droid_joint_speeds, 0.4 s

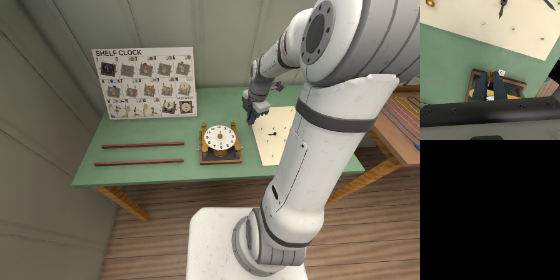R joints 2 13 118 -1 49 63, 491 -17 114, 0 -1 -100, -91 -42 0, 10. Torso joints 410. Camera -2 151 625, 60 0 -80, 0 -100 0

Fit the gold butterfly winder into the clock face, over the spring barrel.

[-0.48, -0.31, 0.31, 0.02, 0.00, 0.56, 1.00, 0.000]
